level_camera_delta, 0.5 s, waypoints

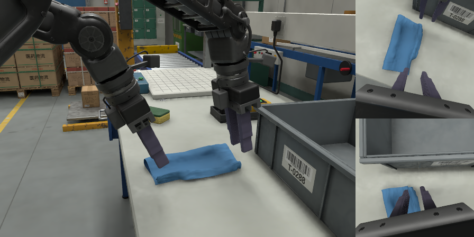R 142 284 617, 20 98 8, 38 0 -92, 31. L -41 281 547, 38 91 15, 38 0 -93, 35. Camera 359, 0 35 94, 100 0 0

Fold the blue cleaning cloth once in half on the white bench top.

R505455487500500500563 L505454486500500500563
